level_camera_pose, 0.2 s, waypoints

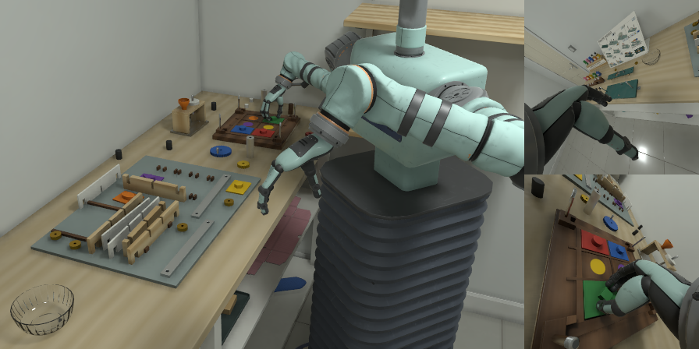R 55 792 1901, 5 100 -1, -87 3 -50, 27, tips 13 19 105, 18 59 105, 4 59 105. L 54 466 776, 0 100 0, 91 0 42, 81, tips 13 10 103, 18 -89 104, 3 -90 105. Base. Camera 828, 1 48 88, 100 -2 0
R514698725505600499413503450027t500500500i500500500m500500500 L514616444500600500591500542081t500500500i500500500m500500500 B500500500

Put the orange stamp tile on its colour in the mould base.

hold
